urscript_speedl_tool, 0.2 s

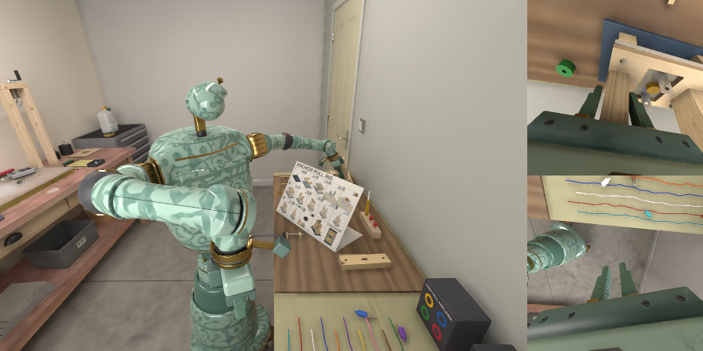R -65 412 319, 0 100 0, 28 0 -96, 17. L 455 646 1379, 45 89 -7, 15 0 99, 46. Base. Camera 765, -2 41 91, 100 5 0

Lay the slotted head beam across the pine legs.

speedl(in_tool([0.000, 0.000, 0.000, 0.00, 0.00, 0.00]), a=5) # right
rq_move(216) # right
speedl(in_tool([-0.052, -0.001, -0.109, 0.00, 0.00, 0.00]), a=5) # left
rq_move(149) # left
set_base([0.000, 0.000, 0.00])
